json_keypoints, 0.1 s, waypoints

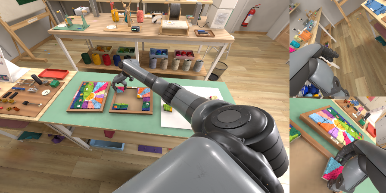R 697 -180 36, 0 0 -100, 50 87 0, 48, tips 17 15 124, 27 80 125, 6 78 125, -14 42 57. L 483 477 309, 0 1 -100, -39 -92 -1, 96, tips 17 13 122, 29 -106 123, 6 -107 125, -18 -107 121. Base. Head -31 50. Camera 115 -39 632, 55 -33 -77, -52 -85 0
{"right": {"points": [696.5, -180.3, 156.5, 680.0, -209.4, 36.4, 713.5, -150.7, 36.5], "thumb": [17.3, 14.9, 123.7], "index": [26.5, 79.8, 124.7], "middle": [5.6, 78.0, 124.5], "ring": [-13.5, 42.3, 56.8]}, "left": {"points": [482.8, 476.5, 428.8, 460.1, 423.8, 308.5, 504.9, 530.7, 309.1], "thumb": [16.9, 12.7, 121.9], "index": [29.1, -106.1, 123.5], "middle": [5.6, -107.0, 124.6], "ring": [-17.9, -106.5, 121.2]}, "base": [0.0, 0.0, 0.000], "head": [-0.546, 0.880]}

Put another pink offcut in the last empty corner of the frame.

{"right": {"points": [696.6, -180.4, 155.1, 683.6, -203.5, 35.1, 710.1, -157.1, 35.1], "thumb": [17.4, 17.8, 123.7], "index": [26.5, 78.7, 124.7], "middle": [5.6, 76.0, 124.5], "ring": [-13.3, 41.5, 57.2]}, "left": {"points": [483.8, 476.8, 428.4, 460.9, 424.1, 308.1, 505.8, 531.1, 308.7], "ring": [-18.0, -107.0, 121.0]}, "base": [1.0, 0.0, 0.000], "head": [-0.534, 0.878]}
